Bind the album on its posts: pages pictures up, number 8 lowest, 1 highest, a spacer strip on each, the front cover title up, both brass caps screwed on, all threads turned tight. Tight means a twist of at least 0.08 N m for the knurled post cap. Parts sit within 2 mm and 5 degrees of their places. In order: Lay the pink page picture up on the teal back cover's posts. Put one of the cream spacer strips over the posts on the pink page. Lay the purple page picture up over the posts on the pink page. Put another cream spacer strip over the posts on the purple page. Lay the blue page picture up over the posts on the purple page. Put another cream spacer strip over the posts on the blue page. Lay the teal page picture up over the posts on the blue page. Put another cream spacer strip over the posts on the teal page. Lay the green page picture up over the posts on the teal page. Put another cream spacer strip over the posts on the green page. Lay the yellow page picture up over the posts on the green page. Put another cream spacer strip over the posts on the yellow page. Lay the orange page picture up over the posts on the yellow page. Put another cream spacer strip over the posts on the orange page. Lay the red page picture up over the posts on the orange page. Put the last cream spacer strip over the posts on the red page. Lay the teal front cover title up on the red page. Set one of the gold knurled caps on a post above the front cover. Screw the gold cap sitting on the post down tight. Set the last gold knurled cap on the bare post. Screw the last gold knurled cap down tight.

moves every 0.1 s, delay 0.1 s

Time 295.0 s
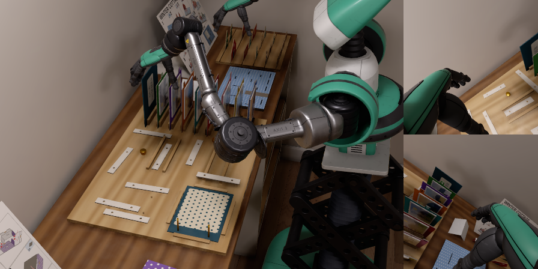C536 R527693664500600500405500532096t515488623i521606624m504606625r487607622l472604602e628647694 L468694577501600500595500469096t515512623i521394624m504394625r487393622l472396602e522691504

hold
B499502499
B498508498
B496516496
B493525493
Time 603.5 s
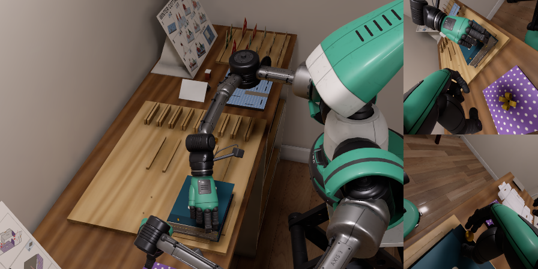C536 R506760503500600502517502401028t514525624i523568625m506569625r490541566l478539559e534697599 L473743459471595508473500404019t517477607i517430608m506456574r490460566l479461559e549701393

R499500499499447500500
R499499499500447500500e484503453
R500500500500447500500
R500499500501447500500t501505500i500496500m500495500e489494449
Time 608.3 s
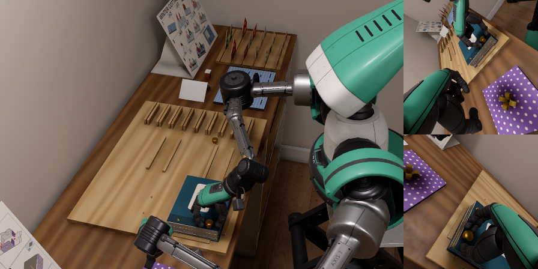C536 R507760502500600502401499516029t515525624i524569625m507569626r490541564l479539558e528702583 L473743459471595508473500404019t517477607i517430608m506456574r490460566l479461559e549702393

R501499501499447499500e517483543
R501500501499448499500
R500500501499448499500
R500500501499450499500e510480517
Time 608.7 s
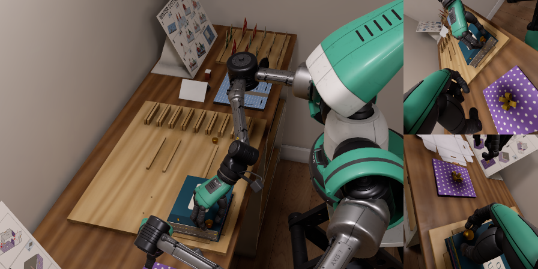C536 R507760503500600503415502447029t515525624i524569625m507569626r490541566l478539559e534696599 L473743459471595508473500404019t517477607i517430608m506456574r490460566l479461559e549702393

R499499501499455499500
R498499500499460499500
R498499500499461499500
R498499500499461499500e497518495
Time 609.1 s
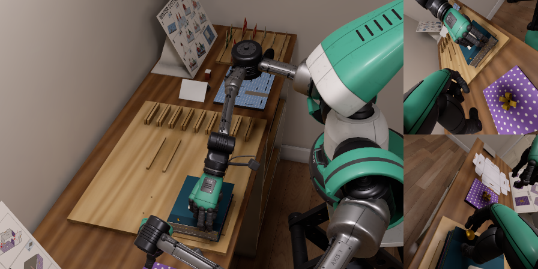C536 R507760503500600503465503406029t515525624i524569625m507569626r490541566l478539559e536689603 L473743459471595508473500404019t517477607i517430608m506456574r490460566l479461559e549701393

R499499500499460499500e496531491
R500501500499456499500
R499500500499451500500
R499500499500448500500
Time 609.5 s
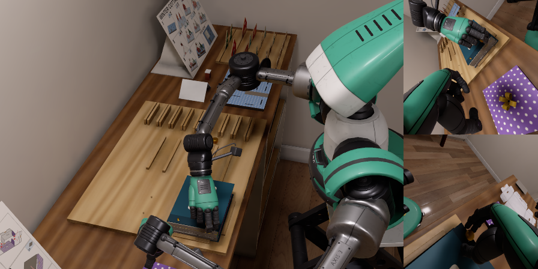C536 R506760503500600502522502403029t515525624i524569625m507569626r490541566l478539559e534699599 L473743459471595508473500404019t517477607i517430608m506456574r490460566l479461559e549701393

R499500499500447499500e483504456
R500500499500447499500
R499499500500447500500t500501500i500498500m500497499
R500500500501447500500t500504500i500495500m500494499e490495450
